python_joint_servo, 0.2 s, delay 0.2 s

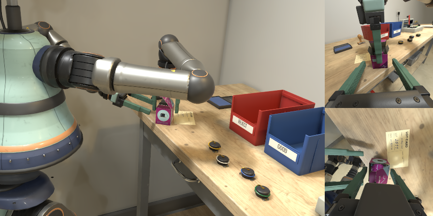R joints 67 84 -56 123 94 -101 31, 331 -364 53, 1 -1 -100, 13 -99 1, 70. L joints 98 -13 -121 94 148 27 137, 325 -307 50, 13 -96 -26, -99 -13 0, 80. Torso joints 307. Camera -696 -694 480, 88 29 -37, 34 -94 6
right.servo_j([1.173, 1.460, -0.976, 2.149, 1.632, -1.760, 0.547])
right.gripper.move(0.070)
left.servo_j([1.715, -0.230, -2.116, 1.649, 2.584, 0.463, 2.398])
left.gripper.move(0.080)
torso.move(0.307)

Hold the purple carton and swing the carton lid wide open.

right.servo_j([1.308, 1.378, -0.867, 2.097, 1.747, -1.978, 0.609])
right.gripper.move(0.030)
left.servo_j([1.629, -0.347, -2.107, 1.451, 2.573, 0.391, 2.391])
left.gripper.move(0.072)
